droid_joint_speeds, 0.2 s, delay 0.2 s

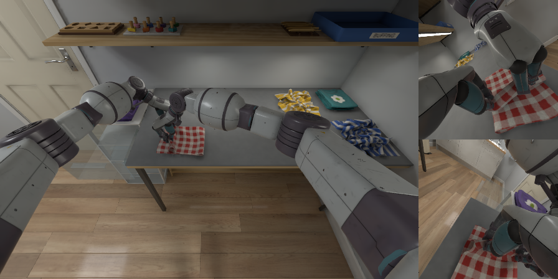R joints 84 10 -84 71 83 -55 -26, 715 209 867, -2 -7 -100, 14 99 -7, 0, tips 20 44 154, 30 61 154, 4 59 154. L joints 81 31 -71 48 117 -72 -86, 834 206 868, -2 -15 -99, -2 99 -15, 0, tips 23 -50 154, 31 -67 156, 5 -62 153. Torso joints 523. Base. Head 0 49. Camera 162 0 1494, 66 0 -75, 0 -100 0

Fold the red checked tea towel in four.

[-0.01, -0.01, 0.00, -0.01, -0.01, 0.00, 0.00, 1.00, 0.000, 0.000, 0.000, 0.000, 0.000, 0.000, 0.000, 0.000, 0.000, 0.00, 0.00, 0.00, -0.02, 0.00, -0.01, -0.01, 1.00, 0.000, 0.000, 0.000, 0.000, 0.000, 0.000, 0.000, 0.000, 0.000, 0.000, 0.000, 0.000, 0.00, 0.00, 0.00]
